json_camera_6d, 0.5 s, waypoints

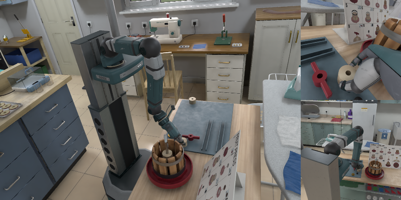R 177 226 1261, 58 64 51, 20 49 -85, 25, tips 15 19 124, 15 73 125, 6 43 66. Base. Camera 1699, -14 -84 -53
{"arm": {"position": [0.177, 0.226, 1.261], "rotation": [0.790, -0.593, -0.155, 0.204, 0.494, -0.845], "gripper": 0.025, "thumb": [0.015, 0.019, 0.124], "index": [0.015, 0.073, 0.125], "middle": [0.006, 0.043, 0.066]}, "base": [0.000, 0.000, 0.000]}

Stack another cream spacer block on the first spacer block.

{"arm": {"position": [0.150, 0.162, 1.173], "rotation": [0.803, -0.557, -0.212, 0.130, 0.511, -0.850], "gripper": 0.010, "thumb": [0.016, 0.035, 0.121], "index": [0.017, 0.058, 0.122], "middle": [0.006, 0.044, 0.064]}, "base": [0.000, 0.000, 0.001]}
